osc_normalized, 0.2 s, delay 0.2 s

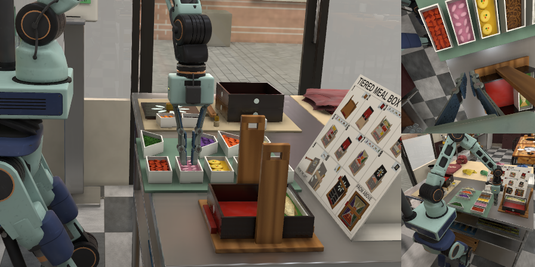R 380 -317 109, 2 -5 -100, 100 1 1, 11. Base. Camera 201 -1730 578, 14 95 -28, 99 -13 5

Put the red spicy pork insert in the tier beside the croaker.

[-0.164, 0.273, -0.062, 0.019, 0.005, 0.000, 0.84, 0.000, 0.000, 0.000]
